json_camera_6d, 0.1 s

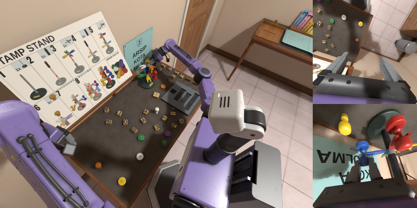R -68 -311 1179, -79 50 36, 26 79 -55, 26. L -285 155 450, -8 58 81, -41 72 -56, 94. Base. Camera 1673, 8 -58 -81
{"right": {"position": [-0.068, -0.311, 1.179], "rotation": [0.563, 0.339, 0.754, 0.257, 0.795, -0.549], "gripper": 0.026}, "left": {"position": [-0.285, 0.155, 0.450], "rotation": [0.908, 0.376, -0.184, -0.412, 0.723, -0.555], "gripper": 0.094}, "base": [0.000, 0.000, 0.000]}

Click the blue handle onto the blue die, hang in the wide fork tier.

{"right": {"position": [-0.084, -0.291, 1.176], "rotation": [0.567, 0.338, 0.752, 0.248, 0.800, -0.546], "gripper": 0.000}, "left": {"position": [-0.285, 0.156, 0.450], "rotation": [0.908, 0.376, -0.184, -0.412, 0.723, -0.555], "gripper": 0.094}, "base": [0.000, 0.000, 0.000]}
